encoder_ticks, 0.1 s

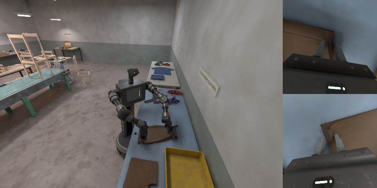R joints 92 9 -127 72 -57 26 -78, 544 -142 35, -23 6 -97, -77 59 22, 32. L joints 87 0 -131 49 -66 0 18, 680 228 37, 22 37 -90, 81 -59 -5, 32. Torso joints 760. Base. Camera 1278 -638 1180, -72 47 -50, 54 84 2
3090,2150,601,2865,1398,2344,1165,32,3040,2051,556,2610,1295,2046,2257,32,760,0,0,2048

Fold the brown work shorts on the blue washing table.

3099,2150,591,2865,1397,2314,1166,32,3036,2071,608,2630,1304,1980,2254,32,760,0,0,2048
